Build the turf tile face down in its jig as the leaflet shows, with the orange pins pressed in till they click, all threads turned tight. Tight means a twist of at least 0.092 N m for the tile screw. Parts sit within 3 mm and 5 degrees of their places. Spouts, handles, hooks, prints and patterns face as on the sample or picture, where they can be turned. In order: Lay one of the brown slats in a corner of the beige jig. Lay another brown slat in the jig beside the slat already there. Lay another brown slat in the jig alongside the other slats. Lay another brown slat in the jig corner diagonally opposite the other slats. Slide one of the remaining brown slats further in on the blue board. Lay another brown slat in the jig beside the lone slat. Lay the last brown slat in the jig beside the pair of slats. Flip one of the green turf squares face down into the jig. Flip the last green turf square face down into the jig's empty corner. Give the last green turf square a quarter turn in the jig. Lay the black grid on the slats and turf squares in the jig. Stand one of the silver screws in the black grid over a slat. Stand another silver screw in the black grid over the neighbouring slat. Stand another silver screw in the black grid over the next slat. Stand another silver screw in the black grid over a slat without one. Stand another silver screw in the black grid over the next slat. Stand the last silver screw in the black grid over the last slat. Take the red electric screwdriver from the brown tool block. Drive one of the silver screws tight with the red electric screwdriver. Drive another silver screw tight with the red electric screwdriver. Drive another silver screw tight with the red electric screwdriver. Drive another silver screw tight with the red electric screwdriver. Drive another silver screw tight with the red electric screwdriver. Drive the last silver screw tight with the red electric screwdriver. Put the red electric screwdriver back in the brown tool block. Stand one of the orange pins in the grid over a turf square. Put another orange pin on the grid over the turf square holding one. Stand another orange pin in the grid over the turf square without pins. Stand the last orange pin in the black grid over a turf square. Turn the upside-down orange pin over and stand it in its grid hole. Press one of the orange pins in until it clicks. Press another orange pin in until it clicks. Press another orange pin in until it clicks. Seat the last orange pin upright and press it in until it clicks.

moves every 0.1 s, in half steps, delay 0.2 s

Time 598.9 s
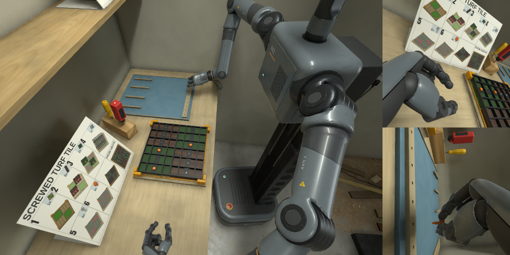C551 R499699501436563544427470438000t517536623i524557624m506545563r486543556e556588518 L476680288512540591598482495011t517473623i525435625m506456575r487460567e562612276

R500522500
R500516500
R500510500
R502508501
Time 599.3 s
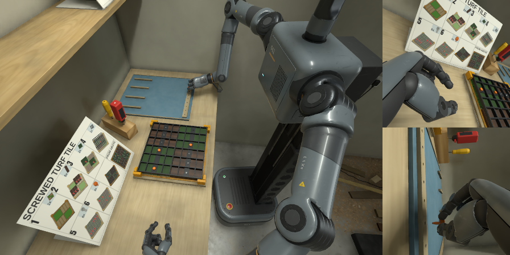C551 R499705501436563544428470438000t517536623i524557624m506545563r486543556e554593517 L476680288512540591598482495011t517473623i525435625m506456575r487460567e562612276

R502506501
R500504500
hold
hold
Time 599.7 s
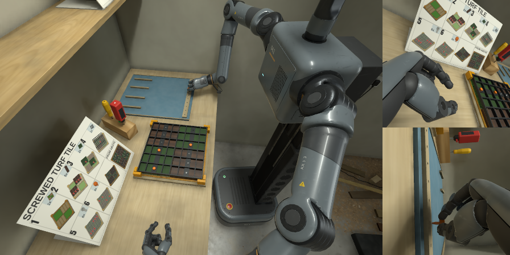C551 R499707501436563544428470438000t517536623i524557624m506545563r486543556e553594516 L476680288512540591598482495011t517473623i525435625m506456575r487460567e562612276

hold
R500502500
hold
R500504500
hold
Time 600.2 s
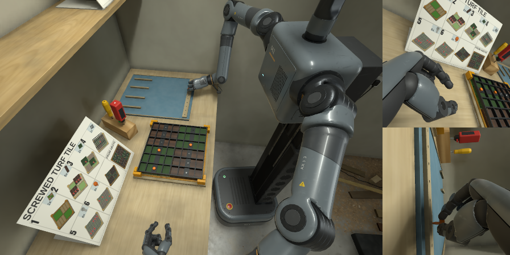C551 R499707501436563544428470438000t517536623i524557624m506545563r486543556e553595516 L476680288512540591598482495011t517473623i525435625m506456575r487460567e562612276

R501504498
R502504501
R502504501
R501506503
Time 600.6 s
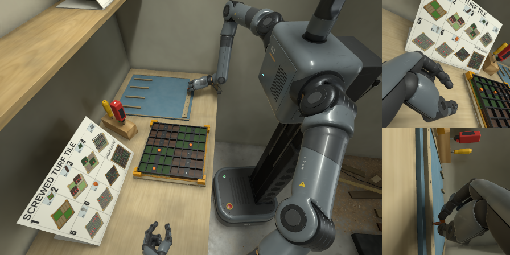C551 R499708501436563544428470438000t516536623i524557624m506545563r486543556e553595516 L476680288512540591598482495011t517473623i525435625m506456575r487460567e562612276

hold
hold
R500502500
R500500500
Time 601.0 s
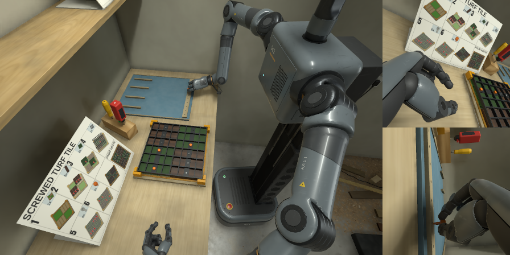C551 R499708501436562544428470438000t515537623i524557624m506545563r486543556e553596516 L476680288512540591598482495011t517473623i525435625m506456575r487460567e562612276

R499498502
R501496503
R503498499
R504500498
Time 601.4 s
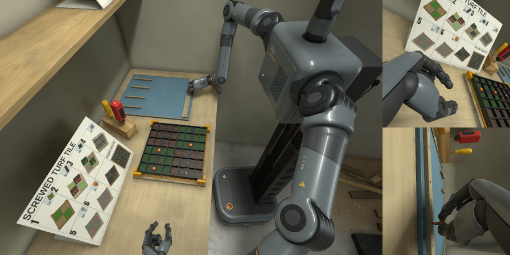C551 R499707501436563544427470438000t516537623i524557624m506545563r486543556e553595516 L476680288512540591598482495011t517473623i525435625m506456575r487460567e562612276

R504502498
hold
R500502500
R500504500
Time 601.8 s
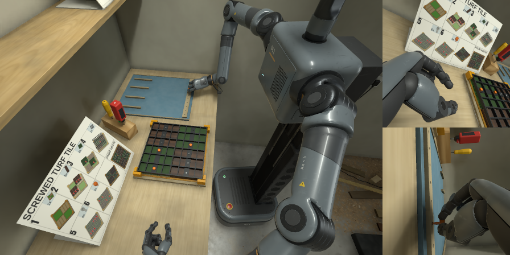C551 R499707501436563544428470438000t516536623i524557624m506545563r486543556e553595516 L476680288512540591598482495011t517473623i525435625m506456575r487460567e562612276

hold
R502502501
hold
hold
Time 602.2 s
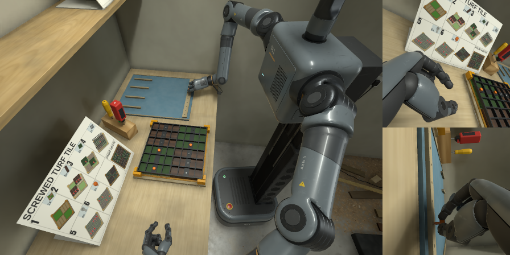C551 R500708501436563544428470438000t516536623i524557624m506545563r486543556e553596516 L476680288512540591598482495011t517473623i525435625m506456575r487460567e562612276

hold
R500502500
hold
R500502500
R503502499
R503504499
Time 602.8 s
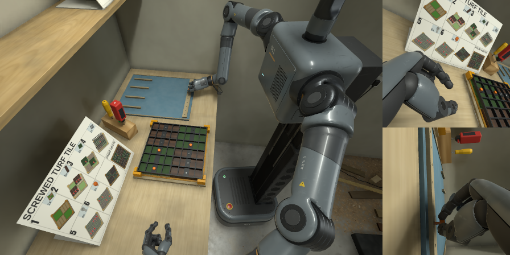C551 R500708501436563544428470438000t516536623i524557624m506545563r486543556e553596516 L476680288512540591598482495011t517473623i525435625m506456575r487460567e562612276

hold
R501502498
hold
R503500499t504509498i499489496
